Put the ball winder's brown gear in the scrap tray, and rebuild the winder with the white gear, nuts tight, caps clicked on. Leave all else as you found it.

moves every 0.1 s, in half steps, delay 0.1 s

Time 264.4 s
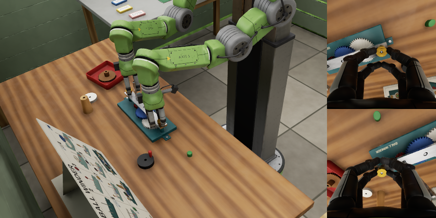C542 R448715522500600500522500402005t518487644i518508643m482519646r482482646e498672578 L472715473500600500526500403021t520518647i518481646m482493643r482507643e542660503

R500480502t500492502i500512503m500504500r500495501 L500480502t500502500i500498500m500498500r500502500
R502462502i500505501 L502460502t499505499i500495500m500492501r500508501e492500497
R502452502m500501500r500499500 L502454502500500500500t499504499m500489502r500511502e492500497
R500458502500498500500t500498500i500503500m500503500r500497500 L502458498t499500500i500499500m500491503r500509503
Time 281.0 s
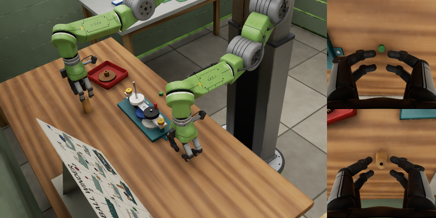C542 R400711514500600500557500418039t519472646i518527646m482528646r482473646e463645559 L496725444500600500557500418022t518519630i518481631m482481631r482519631e552666497

R500568502
R500580502
R502562502
R502534502
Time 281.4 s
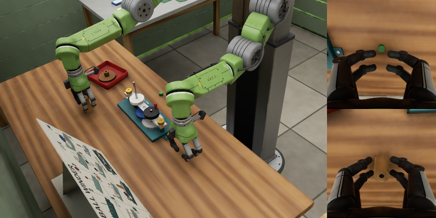C542 R400725514501600501557500418039t519472646i518527646m482528646r482473646e461646558 L496725444500600500557500418022t518519630i518481631m482481631r482519631e552666497

R502512502
Rt500502500i500497500m500498500r500502500
R502498502t500508500i500492500m500493500r500508500
Rt500511500i500488500m500489500r500511500
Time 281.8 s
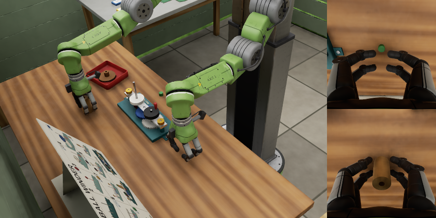C542 R400727514500600500557500418037t519473646i518526647m482527646r482473646e461646558 L496725444500600500557500418022t518519630i518481631m482481631r482519631e552666497

Rt500511500i500489500m500489500r500511500
Rt500504500i500495500m500496500r500504500
Rt500499500i500499500r500499500
Rt500504498i500492497m500494498r500507498
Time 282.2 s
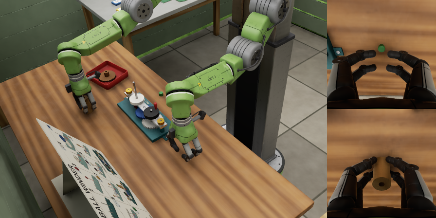C542 R400727514500600500557500418019t519482647i518518647m482519646r482482647e461646558 L496725444500600500557500418022t518519630i518481631m482481631r482519631e552666497

Rt500510496i500485494m500486495r500515495
Rt500514494i500480491m500481492r500521491
Rr500519492
R502494502
